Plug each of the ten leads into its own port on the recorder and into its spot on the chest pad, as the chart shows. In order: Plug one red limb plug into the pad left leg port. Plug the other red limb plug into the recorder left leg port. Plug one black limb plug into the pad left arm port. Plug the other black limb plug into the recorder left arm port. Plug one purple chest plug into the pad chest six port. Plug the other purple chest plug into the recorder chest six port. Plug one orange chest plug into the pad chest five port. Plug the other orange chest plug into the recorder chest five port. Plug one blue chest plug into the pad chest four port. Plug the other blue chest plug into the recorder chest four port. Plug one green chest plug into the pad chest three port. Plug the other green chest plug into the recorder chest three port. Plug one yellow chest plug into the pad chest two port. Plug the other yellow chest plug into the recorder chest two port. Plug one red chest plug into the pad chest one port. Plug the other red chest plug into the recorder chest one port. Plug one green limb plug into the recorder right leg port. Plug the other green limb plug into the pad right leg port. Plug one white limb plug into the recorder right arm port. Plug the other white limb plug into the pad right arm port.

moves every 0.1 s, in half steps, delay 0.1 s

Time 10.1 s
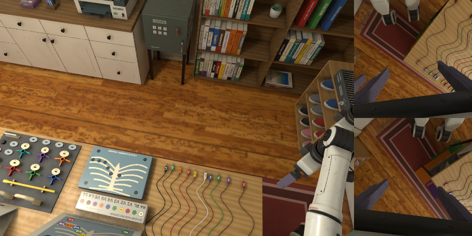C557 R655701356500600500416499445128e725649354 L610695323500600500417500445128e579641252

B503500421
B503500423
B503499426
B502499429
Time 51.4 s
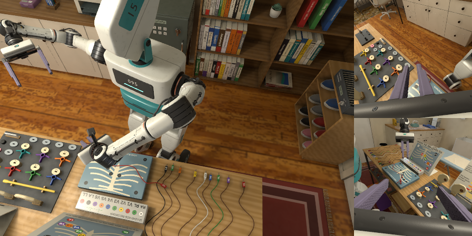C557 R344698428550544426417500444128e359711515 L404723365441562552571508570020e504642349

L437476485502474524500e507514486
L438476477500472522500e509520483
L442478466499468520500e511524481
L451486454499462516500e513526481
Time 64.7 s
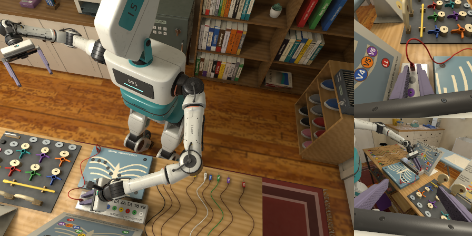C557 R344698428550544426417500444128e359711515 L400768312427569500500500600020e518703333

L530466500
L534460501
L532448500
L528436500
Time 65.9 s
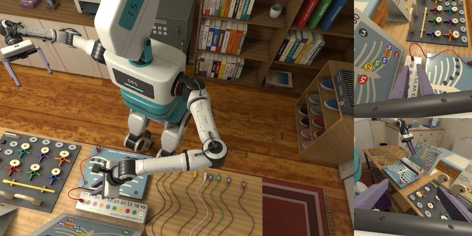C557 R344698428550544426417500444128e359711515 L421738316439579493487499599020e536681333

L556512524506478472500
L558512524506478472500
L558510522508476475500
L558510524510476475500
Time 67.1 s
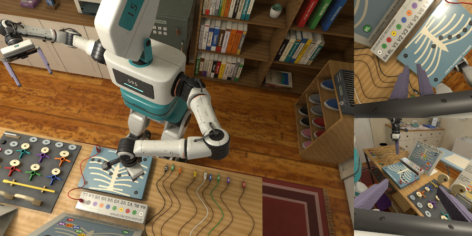C557 R344698428550544426417500444128e359711515 L459745333496600497438500578020e536667336

L552524530520478479500
L552522530520478479500
L550522530519476481500
L550522532521476484500
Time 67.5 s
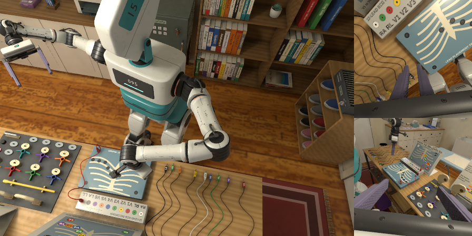C557 R344698428550544426417500444128e359711515 L470750339510599512425500566020e537670335

L550520532523478484500
L550520530523478484500e516512501
L548520530523476486500
L546520532523476486500
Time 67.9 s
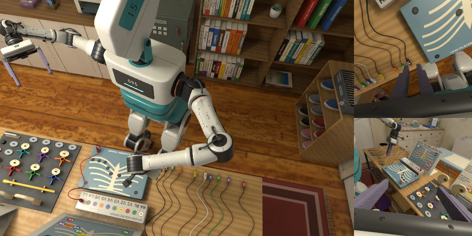C557 R344698428550544426417500444128e359711515 L481755346518593531414499551020e540673335

L546520532523478488500
L542522529525478490500
L530528522525476490500
L521534518525478490500
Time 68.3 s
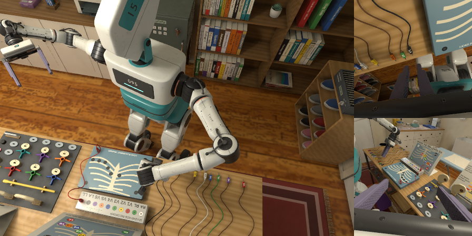C557 R344698428550544426417500444128e359711515 L491760353518584551406499535020e547678336

L511536513523480492500
L503536508518482495500
L500528504514488497500
L498516502508492499500
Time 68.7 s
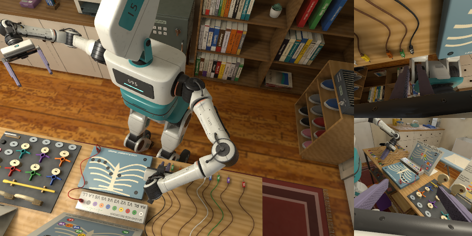C557 R344698428550544426417500444128e359711515 L493766355514575565402500522020e547685336

L498508502
hold
L500500500500500500500
hold
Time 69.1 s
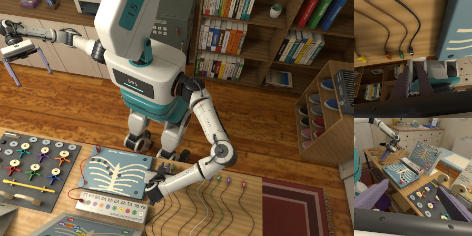C557 R344698428550544426417500444128e359711515 L492769356513572568402500518020e546687335

L500502500
L500512500
L500524500500502500500
L500538500
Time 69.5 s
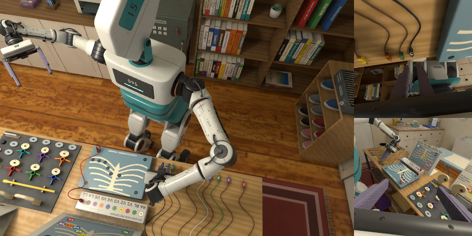C557 R344698428550544426417500444128e359711515 L492771356513572568402500518020e546688335

L500548500
L500544500500500498500
L498534500
L498522500
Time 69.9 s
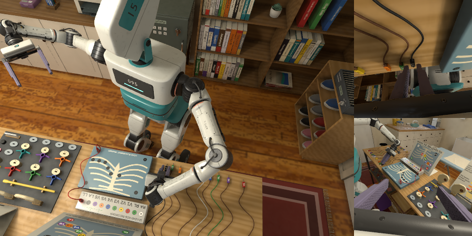C557 R344698428550544426417500444128e359711515 L492780356514571569402501519020e543693334

L500514500
L500506498
hold
L500500500
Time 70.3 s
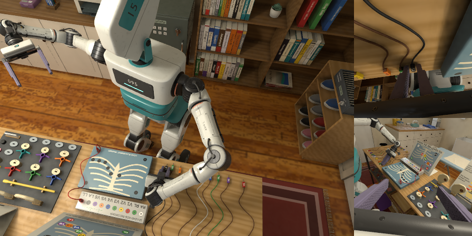C557 R344698428550544426417500444128e359711515 L492782355514571569402501519020e541694334

L500500500500500500480
hold
hold
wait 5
L500490504
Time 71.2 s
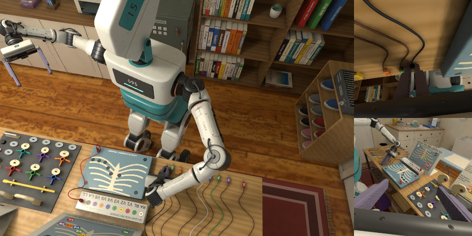C557 R344698428550544426417500444128e359711515 L492782355514571569402501519011e541694334

L502476506e506482500
L503454510
L503436514500502500500
L505422510498504502500
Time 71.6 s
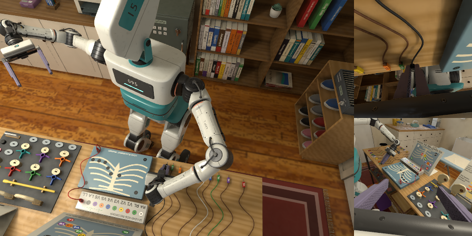C557 R344698428550544426417500444128e359711515 L492777357514572568402500519011e544691334

L506412504494504502500
L507408490486506503500
L508408477480510504500
L507410466475512506500e523450518
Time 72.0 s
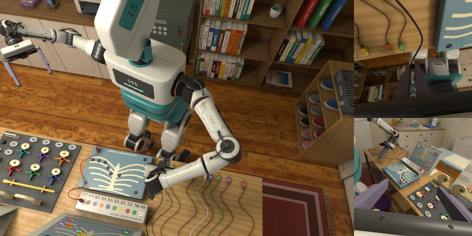C557 R344698428550544426417500444128e359711515 L494758357514577563403500522011e551682338

L507412460473514506500e517450517
L505410456473514508500e519456519
L505410456473514510500e517462519
L505410456471514510500e518464521
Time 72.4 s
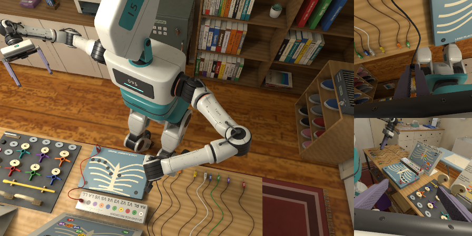C557 R344698428550544426417500444128e359711515 L495738349515588545405500532011e556671342

L507410458471514510500
L505408460473514510500
L505406462473514512500
L507406464473514514500
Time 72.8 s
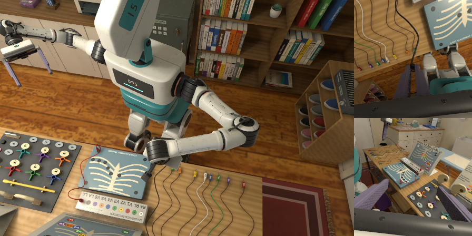C557 R344698428550544426417500444128e359711515 L496718340510597523409500541011e560664346

L507404464473514514500
L505404464473514514500e510468523
L503404466473514514500e512458531
L505402466473514516500e512466529
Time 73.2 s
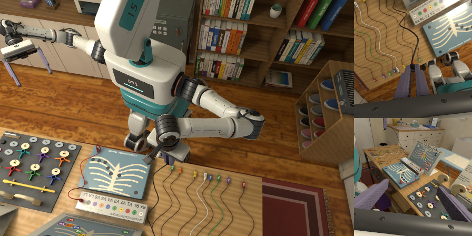C557 R344698428550544426417500444128e359711515 L497700333502600504413499550011e563659351

L505400466473514518500e508478521
L505402466475514518500e507482517
L504406468475514518500
L512418477475512518500
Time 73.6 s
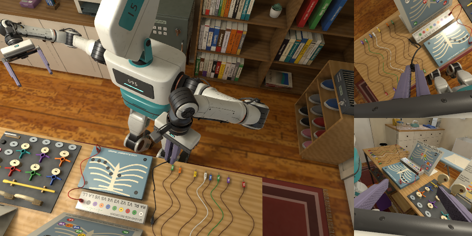C557 R344698428550544426417500444128e359711515 L498675324486598483420499560011e565653356

L521434488477512518500
L530458500481510517500
L533478509485510515500
L527494510489506509500
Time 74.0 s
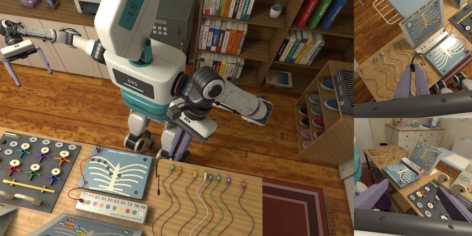C557 R344698428550544426417500444128e359711515 L503660321471590468426500567011e570654360

L519500509494504506500
L510502505
L504502502
hold
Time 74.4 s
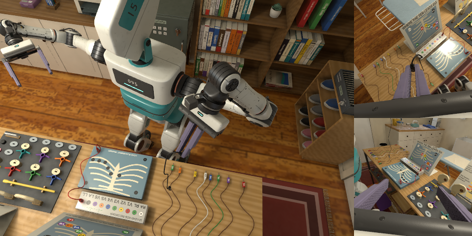C557 R344698428550544426417500444128e359711515 L507660323465587464429500570011e576660362

hold
hold
hold
hold
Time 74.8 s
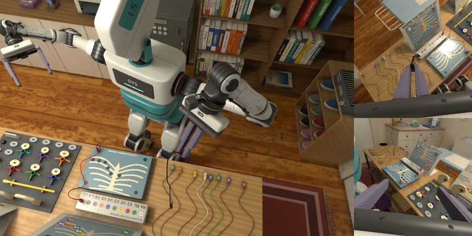C557 R344698428550544426417500444128e359711515 L507660323465587464429500570011e576660362

hold
hold
hold
hold
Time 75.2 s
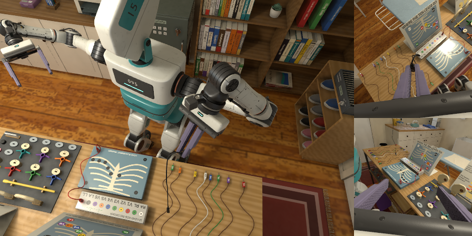C557 R344698428550544426417500444128e359711515 L507660323465587464429500570011e576660362

hold
hold
hold
hold
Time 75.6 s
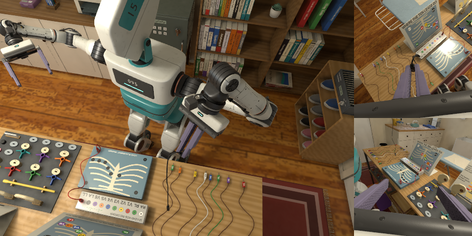C557 R344698428550544426417500444128e359711515 L507660323465587464429500570011e576660362

hold
hold
hold
hold
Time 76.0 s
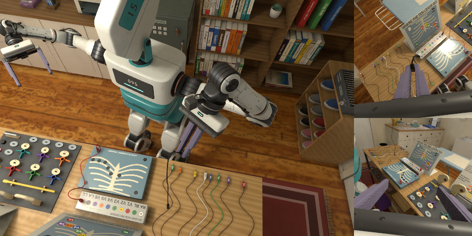C557 R344698428550544426417500444128e359711515 L507660323465587464429500570011e576660362

hold
hold
hold
hold
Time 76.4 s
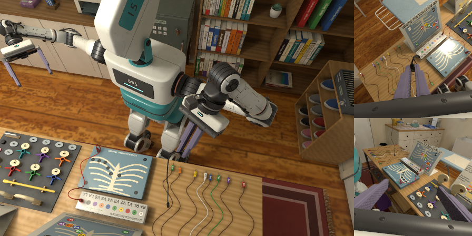C557 R344698428550544426417500444128e359711515 L507660323465587464429500570011e576660362

hold
hold
hold
hold
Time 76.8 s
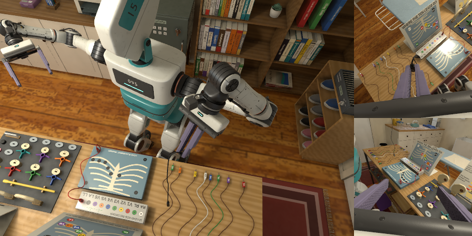C557 R344698428550544426417500444128e359711515 L507660323465587464429500570011e576660362

hold
hold
hold
hold
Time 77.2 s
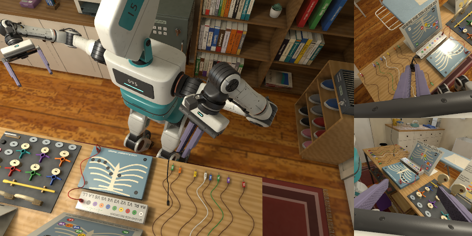C557 R344698428550544426417500444128e359711515 L507660323465587464429500570011e576660362

hold
hold
hold
hold
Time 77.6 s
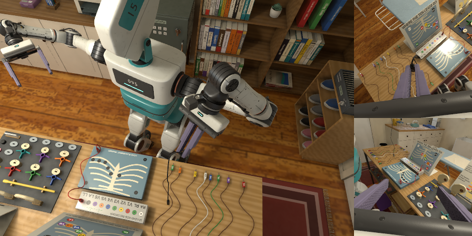C557 R344698428550544426417500444128e359711515 L507660323465587464429500570011e576660362

hold
hold
hold
hold
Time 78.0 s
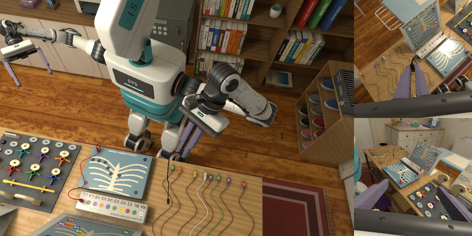C557 R344698428550544426417500444128e359711515 L507660323465587464429500570011e576660362

hold
hold
hold
hold
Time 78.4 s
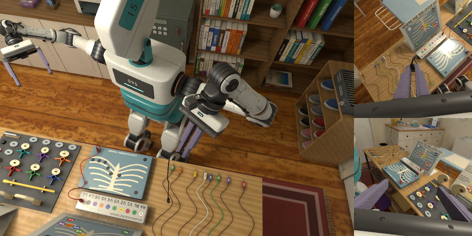C557 R344698428550544426417500444128e359711515 L507660323465587464429500570011e576660362

hold
hold
hold
hold
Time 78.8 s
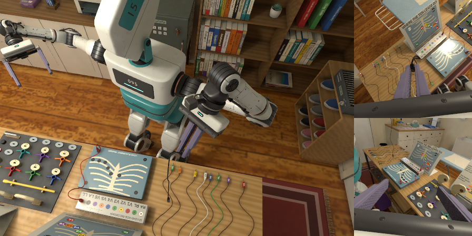C557 R344698428550544426417500444128e359711515 L507660323465587464429500570011e576660362

hold
hold
hold
hold
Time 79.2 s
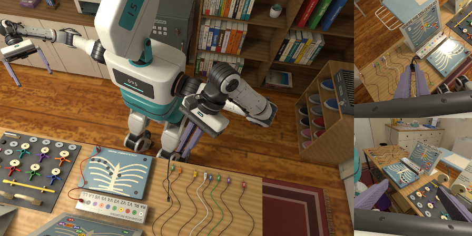C557 R344698428550544426417500444128e359711515 L507660323465587464429500570011e576660362

hold
hold
hold
hold
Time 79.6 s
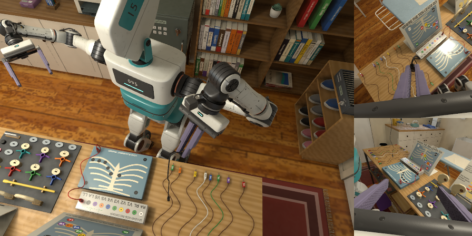C557 R344698428550544426417500444128e359711515 L507660323465587464429500570011e576660362

hold
hold
L490506499498500502500
L478516498498502502500
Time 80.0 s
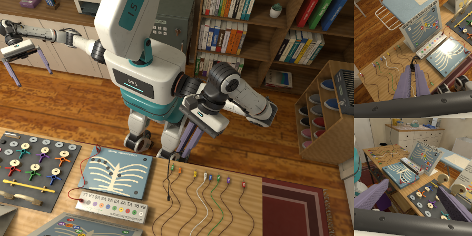C557 R344698428550544426417500444128e359711515 L507660323465587464429500570011e576660362

L460532499498504504500
L442546498496506506500
L430558497496508506500
L422564498495510508500
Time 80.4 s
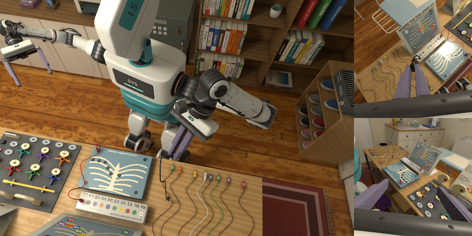C557 R344698428550544426417500444128e359711515 L499667323463585463430501572011e576662361

L416566498493510508500
L416564500493508510500
L416564502495510510500
L415564504495510508500
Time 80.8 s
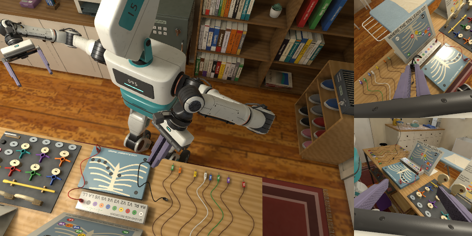C557 R344698428550544426417500444128e359711515 L481681322456582462435501576011e574665357

L415564508493508508500e477496480
L415564512493508510500e475494480
L417564514495510510500e468496476
L417564514495510510500
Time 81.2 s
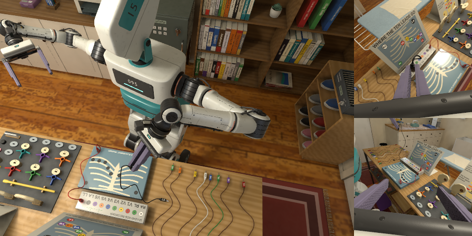C557 R344698428550544426417500444128e359711515 L463695324450577462440500580011e569664353

L415564514493510510500
L415562514493510510500
L417564514495508508500
L419566514497506508500e428502465
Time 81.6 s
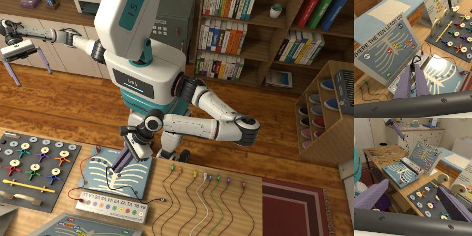C557 R344698428550544426417500444128e359711515 L444709327442573463446500584011e558664345

L421568512498506506500
L423570512498504504500
L425574510
L427576511498500502500
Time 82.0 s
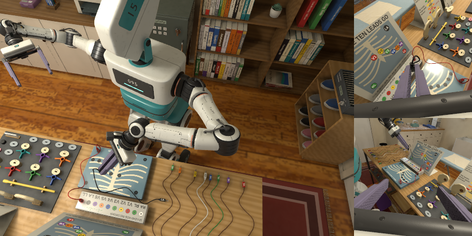C557 R344698428550544426417500444128e359711515 L427724330438570464450500587011e541666337

L427576511e409536479
L427576511e411540485
L429574509e414548492
L431572509e418552498
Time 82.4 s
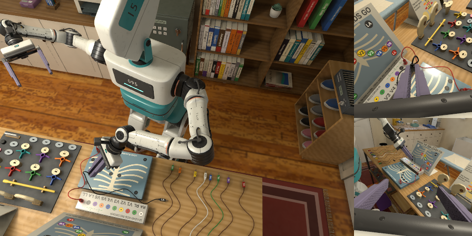C557 R344698428550544426417500444128e359711515 L411741333438570464450500587011e521674333

L439568507e434548501
L451562506e448548504
L470554504e466540503
L484544499
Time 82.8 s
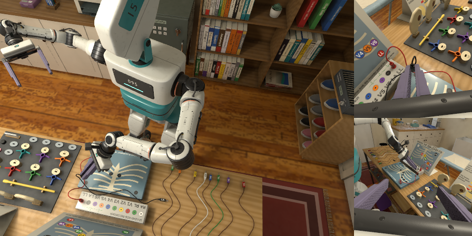C557 R344698428550544426417500444128e359711515 L398756335438570464450500587011e506685333

L494530498
L500520500
hold
hold
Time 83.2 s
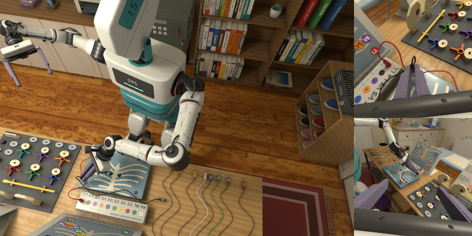C557 R344698428550544426417500444128e359711515 L396764335438569464450500587011e503690333

hold
L504502500
L510508501500500502500
L512516501
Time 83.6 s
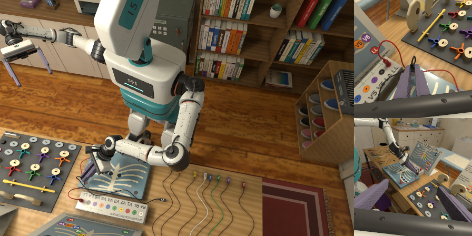C557 R344698428550544426417500444128e359711515 L397764336438569464450500587011e504690333

L510520501
L504520502
L498516502
L486510501
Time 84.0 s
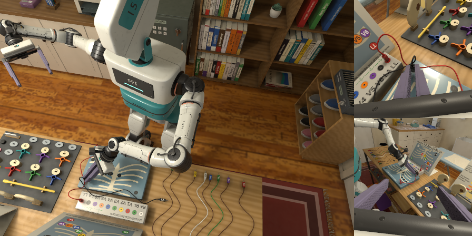C557 R344698428550544426417500444128e359711515 L398768336437569464450500587011e505694333

L476504502e473502506
L468500504e467498508
L468498504e469496508
L474494502
